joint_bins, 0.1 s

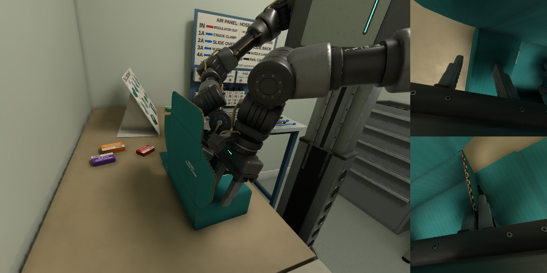R joints 48 14 -81 76 -56 -68 149, 555 -127 20, 48 -20 -85, -38 -93 0, 2. L joints 69 15 -93 80 -63 -28 139, 569 82 96, 25 -11 -96, -16 -99 7, 52. Torso joints 929. Base. Camera 812 351 394, -52 -75 -41, -84 53 10

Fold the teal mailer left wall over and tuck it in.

128 128 128 128 128 128 128 0 123 128 123 128 140 115 124 120 128 128 128 128
